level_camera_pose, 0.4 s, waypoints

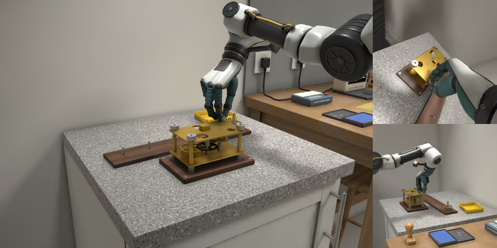R 91 250 809, 0 100 1, -71 1 -71, 14, tips 14 32 124, 25 63 127, 6 60 126, -10 43 56, -22 42 51. Base. Camera 1227, 0 32 95, 100 0 0
R523563452500600501429501429014t500500500i500500500m500500500r500500500l500500500 B500500500

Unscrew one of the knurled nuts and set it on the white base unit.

R524563452501600500400501492022t500495500i499504499m500504499l501499501
